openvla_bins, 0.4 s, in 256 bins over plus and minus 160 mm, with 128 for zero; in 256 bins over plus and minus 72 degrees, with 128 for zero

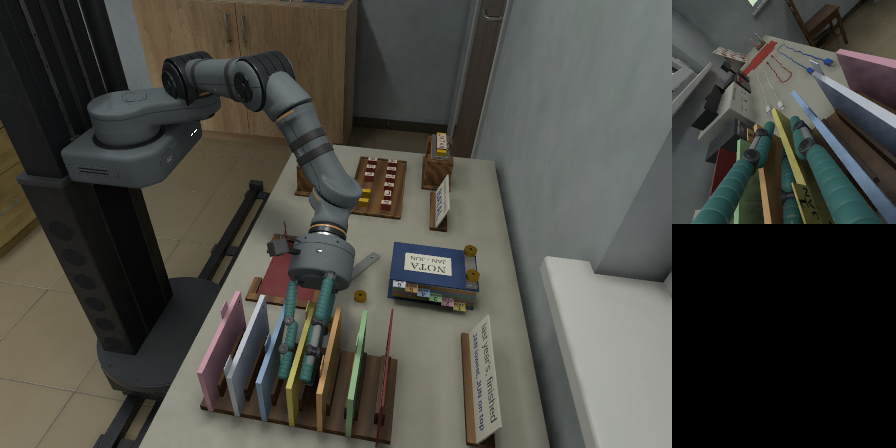R -51 211 637, -17 88 -44, -98 -13 12, 30. Base. Camera 655, 2 -78 -62

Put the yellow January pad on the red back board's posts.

128 128 128 128 128 129 0 128 128 128
